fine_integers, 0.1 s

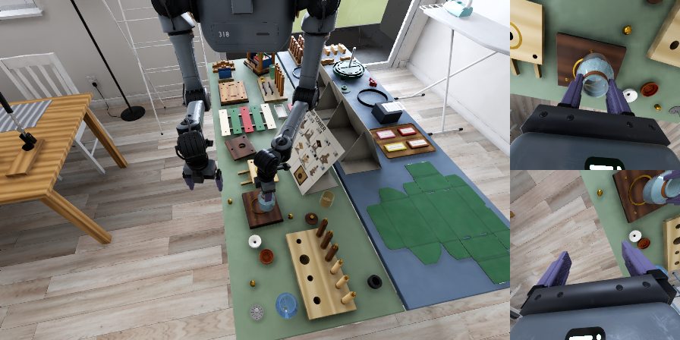R 480 -122 288, 0 0 -100, 0 100 0, 94. L 407 89 142, 0 0 -100, 95 32 0, 43. Base. Camera 944 114 974, -62 -8 -78, -8 100 -3
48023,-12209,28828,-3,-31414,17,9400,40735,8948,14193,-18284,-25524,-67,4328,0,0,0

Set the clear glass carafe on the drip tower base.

48031,-12180,28832,-2,-31416,0,9400,40237,6458,14093,-18959,-25053,66,3353,3,6,1
